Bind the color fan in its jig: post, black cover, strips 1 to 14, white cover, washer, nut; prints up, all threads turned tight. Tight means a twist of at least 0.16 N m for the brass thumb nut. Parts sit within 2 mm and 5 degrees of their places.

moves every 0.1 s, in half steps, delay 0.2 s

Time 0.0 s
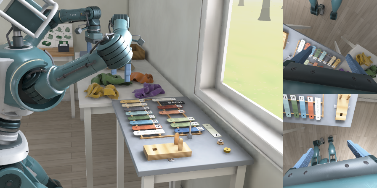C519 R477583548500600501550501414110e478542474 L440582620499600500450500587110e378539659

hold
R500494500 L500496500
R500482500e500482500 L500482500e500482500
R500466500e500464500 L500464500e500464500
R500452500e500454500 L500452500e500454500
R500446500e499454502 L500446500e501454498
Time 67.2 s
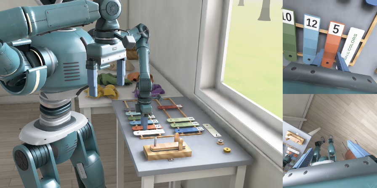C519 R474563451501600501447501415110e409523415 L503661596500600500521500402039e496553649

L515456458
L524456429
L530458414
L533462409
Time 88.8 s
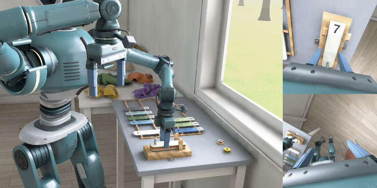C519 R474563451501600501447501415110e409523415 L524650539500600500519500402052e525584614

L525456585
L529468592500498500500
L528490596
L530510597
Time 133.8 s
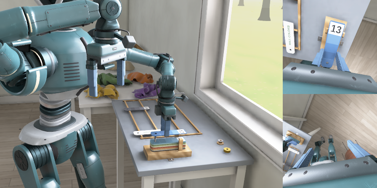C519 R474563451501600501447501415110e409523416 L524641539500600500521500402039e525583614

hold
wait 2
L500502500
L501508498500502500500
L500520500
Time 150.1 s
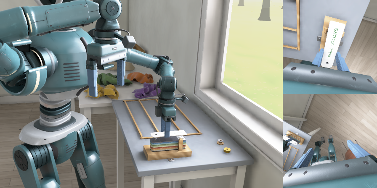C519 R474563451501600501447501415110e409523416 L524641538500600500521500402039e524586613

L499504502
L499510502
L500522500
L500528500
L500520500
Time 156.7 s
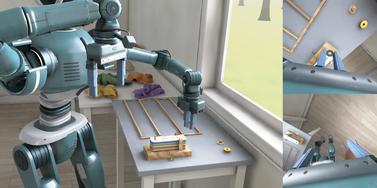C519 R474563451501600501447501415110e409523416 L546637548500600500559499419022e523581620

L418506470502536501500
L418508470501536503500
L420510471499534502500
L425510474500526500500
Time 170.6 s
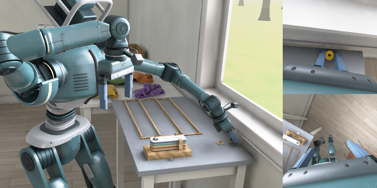C519 R479576462501600501447501415110e414536427 L606657563557582504507500400027e533594621

L423494450e503502490
L423512450e504508484
L432524457
L456536473
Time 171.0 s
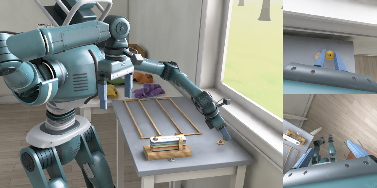C519 R479576462501600501447501415110e414536427 L592653553557582504507500400027e533595619

L481540489
L497532498
L500518500500502500517
L500506500
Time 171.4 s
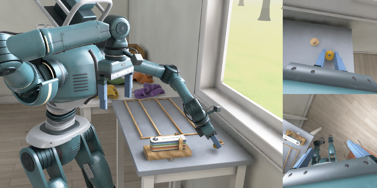C519 R479576462501600501447501415110e414536427 L584660549557582504507500400027e533599617

hold
hold
L500500500499500502500
L500498500499500513500
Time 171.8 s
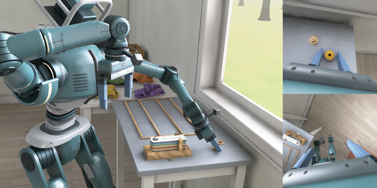C519 R479576462501600501447501415110e414536427 L584662549557582504507500400044e533599617

L500494500499500527500
L498492499497500533500
L497494501497498533500
L496494500499500534500
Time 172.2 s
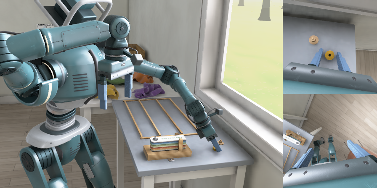C519 R479576462501600501447501415110e414536427 L584661549546588503507500400044e534597616

L496494500498500536500
L496494500496500535500
L496492500497500533500
L496492500498500531500
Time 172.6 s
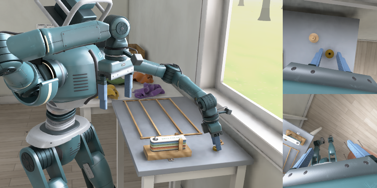C519 R479576462501600501447501415110e414536427 L583660549522597502507500400044e535596613

L496492500498500529500
L498494499499500518500
hold
hold
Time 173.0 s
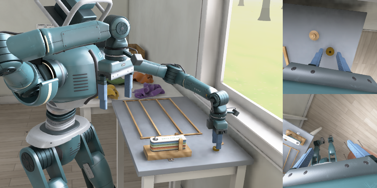C519 R479576462501600501447501415110e414536427 L582658549501600500507500400044e537595608

hold
L501520503
L502536501500500500476
L500530500
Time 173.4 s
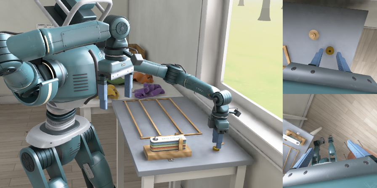C519 R479576462501600501447501415110e414536427 L582658548500600500507500400044e537596608

hold
L500502500
hold
hold
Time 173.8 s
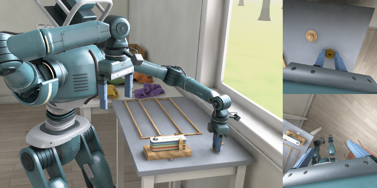C519 R479576462501600501447501415110e414536427 L582663548500600500507500400027e536597607

L500500500500500500492
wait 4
L497482501
L489462499500498500500
L464444494500494500500
L438436488500488500500
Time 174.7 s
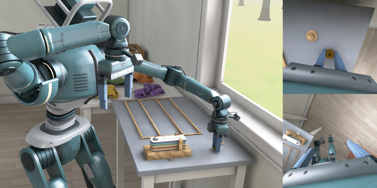C519 R479576462501600501447501415110e414536427 L582661549500600500507500400027e537596608

L423436486500478500500
L417440485499468502500
L412442485499464502500
L412444485499464502500
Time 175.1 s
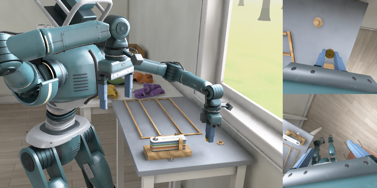C519 R479576462501600501447501415110e414536427 L569648546501600500519500402027e536592614

L409452486501464503500
L406462484501464503500e503490499
L401480481499464502500
L398498482499464502500
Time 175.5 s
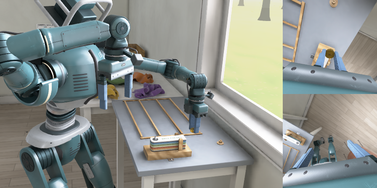C519 R479576462501600501447501415110e414536427 L550637543500600500544500410027e536590616

L395508482501464503500
L398510482502466501500
L412510485502476501500
L429510488499486502500
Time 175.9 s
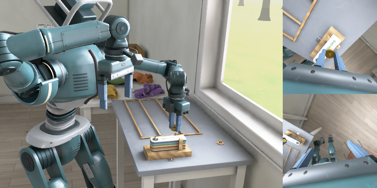C519 R479576462501600501447501415110e414536427 L528636539500600500566500425027e536594612

L454510492
L472510496
L488510498
L497510498
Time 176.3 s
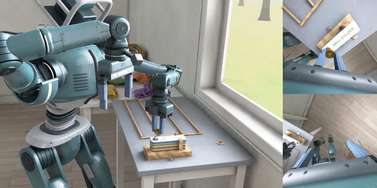C519 R479576462501600501447501415110e414536427 L515639537500600500572500431027e536597608

L500506500
hold
hold
L500502500
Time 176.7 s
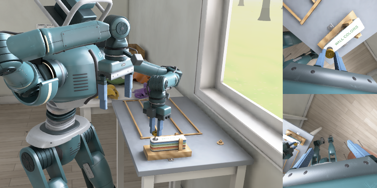C519 R479576462501600501447501415110e414536427 L514640537500600500572500431027e536598608

L502506501
L502508501
L500510500
L500510500
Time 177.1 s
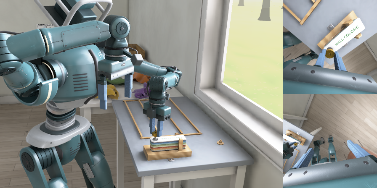C519 R479576462501600501447501415110e414536427 L514641537500600500572500431027e536598608

L500508500500506500500
L500504500501544498500
L500502500501584498500
L500500500501606498500
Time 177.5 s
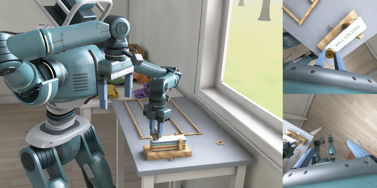C519 R479576462501600501447501415110e414536427 L514643537500600500563500422027e535599608

L500500500500608500500
L500500500500610500500
L500500500500610500500e506480501
L500500500500608500500
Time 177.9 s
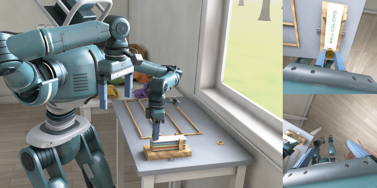C519 R479576462501600501447501415110e414536427 L514643537500600500490500401027e536596608

L500500500500608500500
L500500500498610499500
L500500500498610499500
L500498500501608498500
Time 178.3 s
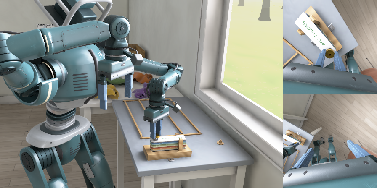C519 R479576462501600501447501415110e414536427 L514643537500600500422500438027e537593608

L500498500501608498500
L499500502500608500500
L501500503500610500500
L501498503500610500500e504480500
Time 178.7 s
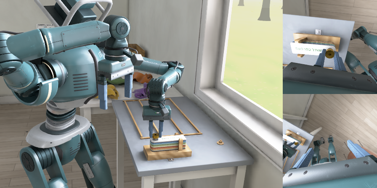C519 R479576462501600501447501415110e414536427 L514643537500600500401500512027e538591608

L502498501501610498500
L500498500501608498500
L502498501501608498500
L502498501501610498500
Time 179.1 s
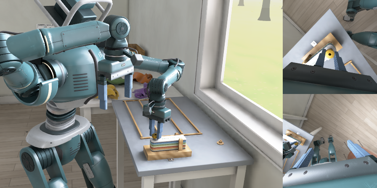C519 R479576462501600501447501415110e414536427 L514643537499600500439500580027e539588608

L502498501501610498500
L502498501501608498500
L502498501501608498500
L502498501501610498500e504484497
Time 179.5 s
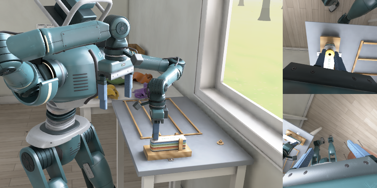C519 R479576462501600501447501415110e414536427 L514643537499600500515500599027e539586608

L502498501499610497500
L502498501501608498500
L502498501501608498500
L502498501501610498500
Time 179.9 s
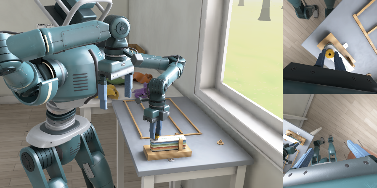C519 R479576462501600501447501415110e414536427 L514643537499600500581501558027e539583608

L502498501499602497500
L502498501501564498500
L502498501501524498500
hold
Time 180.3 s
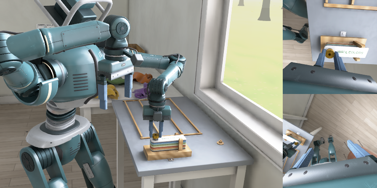C519 R479576462501600501447501415110e414536427 L514643537499600500600501495027e540582607

hold
L502498501501500498510
L502498501501500498509
hold
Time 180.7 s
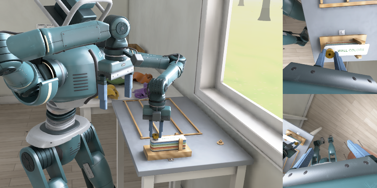C519 R479576462501600501447501415110e414536427 L514643537500600500600500493028e540582607

hold
L498500499500492500500
L500500500500454500500e500500500
L500500500500412500500
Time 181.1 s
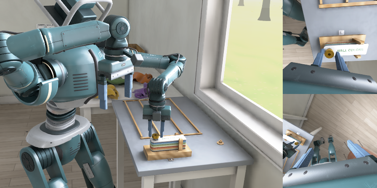C519 R479576462501600501447501415110e414536427 L514643537500600500600500495036e540582607

L500500500500390500500
L498502499499386502500
L500502500499384502500e499504502
L500500500499384502500
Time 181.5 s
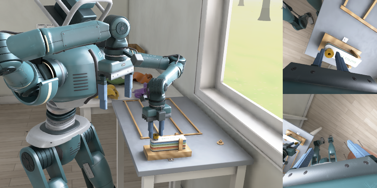C519 R479576462501600501447501415110e414536427 L514643537500600500578500562036e539584607

L500498500500386500500
L500500500500386500500
L500502500499386502500
L500500500499386502500
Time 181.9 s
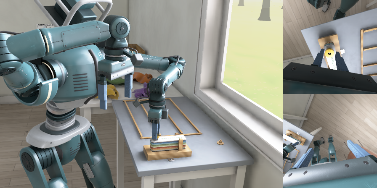C519 R479576462501600501447501415110e414536427 L514643537500600500506500600036e539585608

L500500500500386500500
L500500500500386500500
L500500500500386500500e498508499
L500500500499386502500
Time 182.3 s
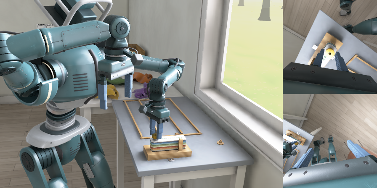C519 R479576462501600501447501415110e414536427 L514643537500600500430500571036e538588608

L500500500499386502500
L500500500500384500500
L500500500500384500500
L498500499500386500500e498508499
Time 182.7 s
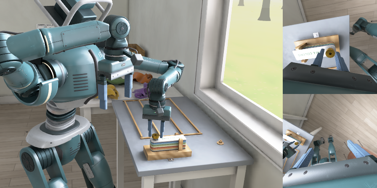C519 R479576462501600501447501415110e414536427 L514643537500600500400500495036e538591608

L500500500500386500500
L500500500500386500500
L500500500499386502500
L500500500499386502500
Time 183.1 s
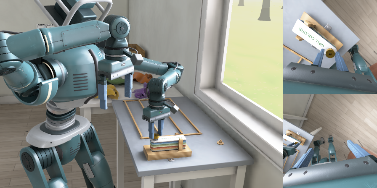C519 R479576462501600501447501415110e414536427 L514643537501600500436500423036e537593608

L502500501502386501500
L500500500502386501500e497512496
L500500500500384500500
L500500500500392500500
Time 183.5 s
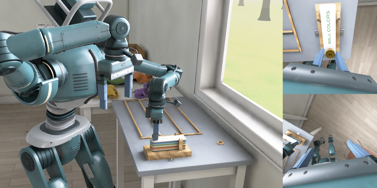C519 R479577462501600501447501415110e414536427 L514643537500600500514500401036e536596608

L500500500500432500500
L500500500
hold
L500500500500500500484
